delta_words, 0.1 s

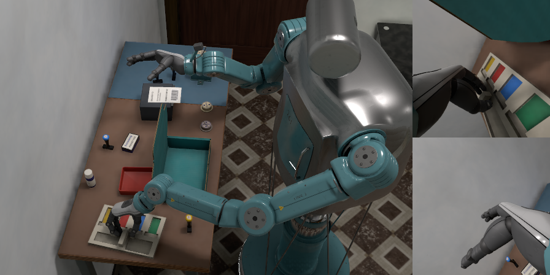R -198 1038 1120, -80 -5 -60, -60 14 79, 96, tips 15 -12 123, 21 106 124, 4 106 125. L -241 1329 732, -8 94 -33, 97 0 -24, 26, tips 16 -26 125, 21 -66 126, 4 -68 125. Base. Camera 2213, 0 77 63, 100 0 0

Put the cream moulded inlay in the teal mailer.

R right 0 L down 3 tipaway 0 close 9t499495500i500506500m500505500
